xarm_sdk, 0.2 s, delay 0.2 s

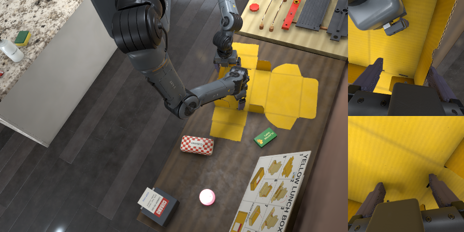R 317 -46 815, 0 0 -100, 36 -93 0, 94. L 285 85 887, 12 -3 -99, -96 24 -13, 94. Base. Camera 230 -734 2015, -17 45 -88, 98 3 -17
right.set_servo_cartesian([316.5, -46.2, 814.8, 179.9, 0.2, 21.2])
right.set_gripper_position(849)
left.set_servo_cartesian([285.4, 85.4, 886.6, -172.8, 0.0, -104.0])
left.set_gripper_position(850)
base.move(0.0, 0.0, 0.0)

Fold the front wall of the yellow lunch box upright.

right.set_servo_cartesian([315.6, -46.7, 804.9, 180.0, 0.2, 21.5])
right.set_gripper_position(850)
left.set_servo_cartesian([271.8, 90.1, 872.5, -176.6, 0.0, -103.8])
left.set_gripper_position(339)
base.move(0.1, 0.1, 0.0)
